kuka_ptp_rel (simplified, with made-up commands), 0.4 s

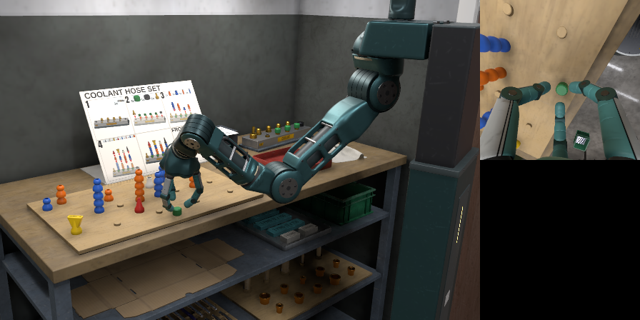R joints -58 44 88 -55 -109 -129, 439 363 50, 19 -8 -98, -90 39 -21, 37, tips 0 -27 153, 23 13 152, -24 14 153. Torso joints 558. Base. Camera -364 1250 548, 54 -78 -31, -82 -57 2

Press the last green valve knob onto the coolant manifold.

PTP_REL {A1 0.04, A2 -1.40, A3 -1.16, A4 0.70, A5 1.49, A6 2.18}
GRIP(37.0)
